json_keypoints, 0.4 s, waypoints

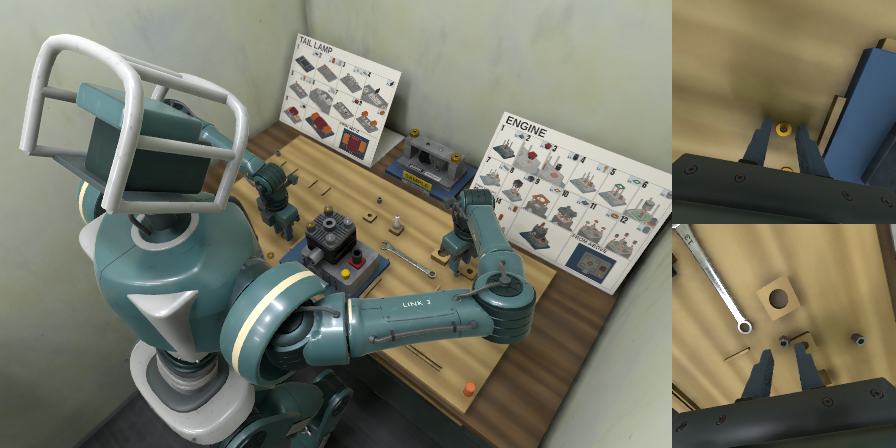R 513 -285 72, 0 0 -100, 97 -26 0, 29. L 329 152 30, 0 0 -100, -1 -100 0, 32. Base. Camera -92 -494 947, 45 46 -77, 66 -75 -7
{"right": {"points": [513.1, -284.3, 191.5, 489.5, -278.3, 71.5, 536.5, -291.0, 71.6]}, "left": {"points": [329.6, 151.3, 149.6, 329.2, 125.9, 29.5, 329.5, 177.8, 29.7]}, "base": [0.0, 0.0, 0.000]}

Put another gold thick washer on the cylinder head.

{"right": {"points": [513.4, -284.1, 191.3, 489.7, -278.1, 71.3, 536.7, -290.9, 71.3]}, "left": {"points": [330.5, 151.7, 146.1, 329.4, 127.2, 26.1, 329.6, 176.0, 26.1]}, "base": [-0.3, 0.2, 0.000]}
